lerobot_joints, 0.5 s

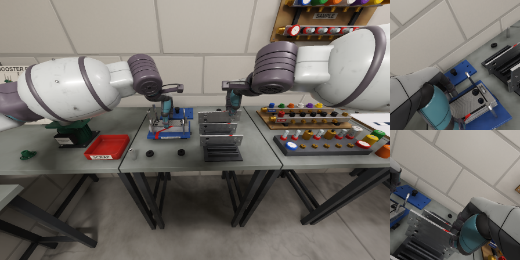R joints 148 55 -103 127 53 -73 80, 734 -161 972, 24 0 -97, 97 -1 24, 0, tips 21 47 152, 29 67 154, 5 67 153. L joints 126 45 -83 113 58 -83 68, 774 110 906, 0 1 -100, -100 1 0, 57, tips 21 -18 153, 30 -95 155, 6 -95 155. Torso joints 268. Base. Head -1 37. Camera 268 -2 1230, 79 -2 -61, -2 -100 0
{"right_j1.pos": 148.4, "right_j2.pos": 55.1, "right_j3.pos": -103.2, "right_j4.pos": 126.9, "right_j5.pos": 53.0, "right_j6.pos": -72.7, "right_j7.pos": 80.0, "right_grip.pos": 0, "right_thumb_x.pos": 21.5, "right_thumb_y.pos": 46.9, "right_thumb_z.pos": 152.5, "right_index_x.pos": 29.3, "right_index_y.pos": 67.0, "right_index_z.pos": 154.0, "right_middle_x.pos": 5.4, "right_middle_y.pos": 66.9, "right_middle_z.pos": 153.4, "left_j1.pos": 126.2, "left_j2.pos": 45.0, "left_j3.pos": -82.6, "left_j4.pos": 113.4, "left_j5.pos": 58.1, "left_j6.pos": -82.8, "left_j7.pos": 68.0, "left_grip.pos": 48, "left_thumb_x.pos": 21.2, "left_thumb_y.pos": -18.0, "left_thumb_z.pos": 153.4, "left_index_x.pos": 29.9, "left_index_y.pos": -95.1, "left_index_z.pos": 155.0, "left_middle_x.pos": 5.9, "left_middle_y.pos": -95.2, "left_middle_z.pos": 155.2, "t1.pos": 267.9, "forward.pos": 0.0, "left.pos": 0.0, "turn_left.pos": 0.0, "pan.pos": -1.4, "tilt.pos": 37.4}

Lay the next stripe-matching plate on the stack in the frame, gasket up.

{"right_j1.pos": 144.3, "right_j2.pos": 51.4, "right_j3.pos": -104.6, "right_j4.pos": 134.7, "right_j5.pos": 24.9, "right_j6.pos": -79.7, "right_j7.pos": 95.3, "right_grip.pos": 0, "right_thumb_x.pos": 22.7, "right_thumb_y.pos": 59.0, "right_thumb_z.pos": 148.8, "right_index_x.pos": 29.1, "right_index_y.pos": 59.2, "right_index_z.pos": 151.1, "right_middle_x.pos": 5.9, "right_middle_y.pos": 63.0, "right_middle_z.pos": 152.2, "left_j1.pos": 132.8, "left_j2.pos": 39.5, "left_j3.pos": -79.1, "left_j4.pos": 104.5, "left_j5.pos": 71.4, "left_j6.pos": -90.4, "left_j7.pos": 62.6, "left_grip.pos": 71, "left_thumb_x.pos": 21.1, "left_thumb_y.pos": -4.8, "left_thumb_z.pos": 153.4, "left_index_x.pos": 30.0, "left_index_y.pos": -109.7, "left_index_z.pos": 155.1, "left_middle_x.pos": 5.9, "left_middle_y.pos": -109.9, "left_middle_z.pos": 154.8, "t1.pos": 267.2, "forward.pos": 0.0, "left.pos": 0.1, "turn_left.pos": 0.0, "pan.pos": -1.5, "tilt.pos": 37.4}
